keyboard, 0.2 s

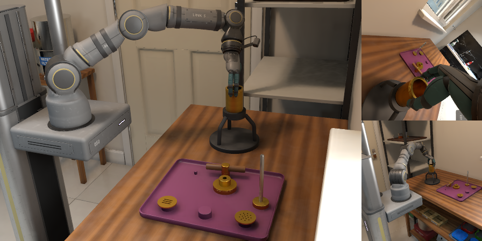R 143 453 1194, 0 100 0, -18 0 -98, 51, tips 15 7 105, 19 71 105, 3 70 106. Base. Camera 636, -2 42 91, 100 5 0

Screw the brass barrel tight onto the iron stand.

> d1 q13 z3 thumb 0 -1 0 index 0 2 0 middle 0 1 0
